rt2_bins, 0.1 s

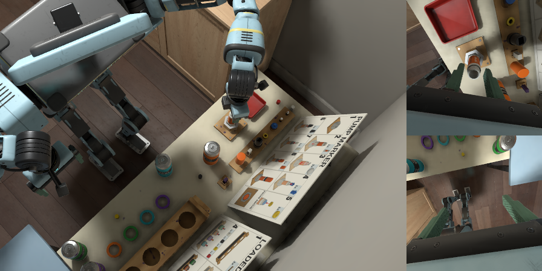R 333 -275 281, 0 0 -100, 0 -100 0, 110. L 515 236 108, 0 0 -100, 81 -59 0, 40. Base. Camera 765 -255 1328, -21 28 -94, 74 67 3

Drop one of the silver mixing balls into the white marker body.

0 128 128 128 128 128 128 0 130 131 135 128 129 133 162 128 128 128
